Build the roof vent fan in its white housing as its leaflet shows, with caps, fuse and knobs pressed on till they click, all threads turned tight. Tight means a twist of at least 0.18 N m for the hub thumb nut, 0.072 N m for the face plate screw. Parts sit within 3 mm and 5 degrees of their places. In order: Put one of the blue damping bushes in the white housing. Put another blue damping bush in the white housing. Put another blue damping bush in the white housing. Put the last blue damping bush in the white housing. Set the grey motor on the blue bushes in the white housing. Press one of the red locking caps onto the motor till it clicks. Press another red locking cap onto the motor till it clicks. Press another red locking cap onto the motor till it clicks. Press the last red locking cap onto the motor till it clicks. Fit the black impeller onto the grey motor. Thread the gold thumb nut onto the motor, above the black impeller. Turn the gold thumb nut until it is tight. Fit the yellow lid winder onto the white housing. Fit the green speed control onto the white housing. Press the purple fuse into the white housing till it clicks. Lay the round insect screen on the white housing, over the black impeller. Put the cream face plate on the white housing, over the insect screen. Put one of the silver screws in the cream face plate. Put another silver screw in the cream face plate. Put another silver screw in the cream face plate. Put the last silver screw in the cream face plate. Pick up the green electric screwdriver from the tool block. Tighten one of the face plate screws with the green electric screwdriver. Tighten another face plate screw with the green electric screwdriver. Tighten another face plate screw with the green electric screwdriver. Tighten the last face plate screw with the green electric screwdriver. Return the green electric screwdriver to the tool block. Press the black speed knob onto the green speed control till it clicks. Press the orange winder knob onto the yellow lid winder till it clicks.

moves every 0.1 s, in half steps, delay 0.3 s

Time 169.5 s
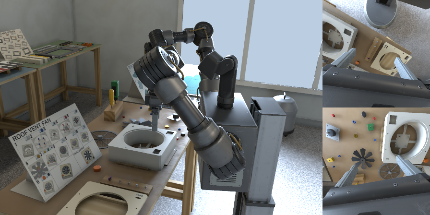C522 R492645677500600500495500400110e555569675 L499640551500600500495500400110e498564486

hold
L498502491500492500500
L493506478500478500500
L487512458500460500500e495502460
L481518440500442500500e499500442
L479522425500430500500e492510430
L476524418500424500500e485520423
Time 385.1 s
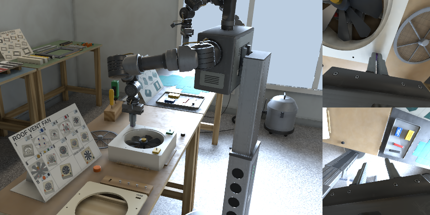C522 R542608765500600500483500598048e597526790 L467697664500600500405500531016e455598612

L498482500
L492466500500500500526
L469464499
L447472498500498500500
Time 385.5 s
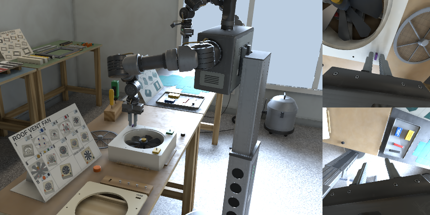C522 R541608765500600500483500598048e597526790 L467695664500600500405500531018e455598612

L417484495500494500500
L392496495500492500500
L380514496500490500500e501496515
L381530499500486500500
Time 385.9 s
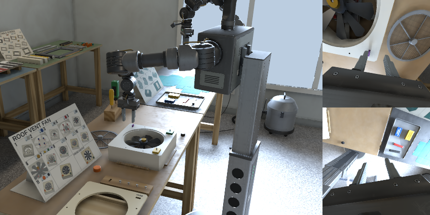C522 R542608765500600500483500598048e597526790 L457689663500600500405500530044e454593609

L390548503500482502500
L406558505500482502500
L429550506501488502500
L450532503501494502500
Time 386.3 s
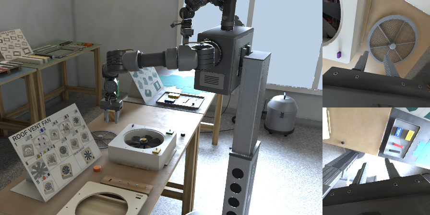C522 R541608765500600500483500598048e597527790 L433695663501600500402501520044e455595615

L473514502
L492506498
hold
L500500500
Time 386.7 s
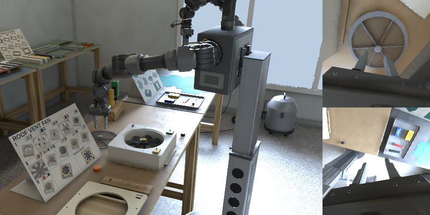C522 R541608766500600500483500598048e597527790 L422702664501600500401500515044e459602625

hold
hold
L500520500
L498542500
L498560500498500500500
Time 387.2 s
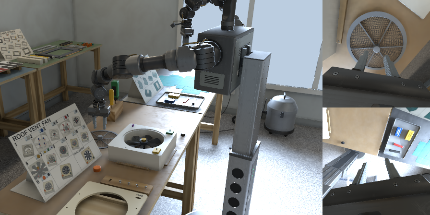C522 R541608765500600500483500598048e597527790 L421702664500600500401500515044e459602625

L498562500
L500552500
L500534500
L498518500
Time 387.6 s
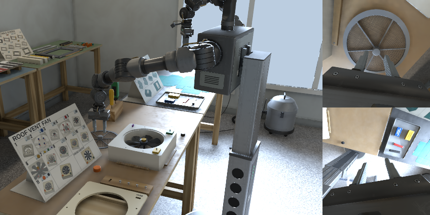C522 R541608765500600500483500598048e597527790 L421711664500600500401500515044e464611633

hold
L500500500
L500500500500500500460
L500500500500500500460
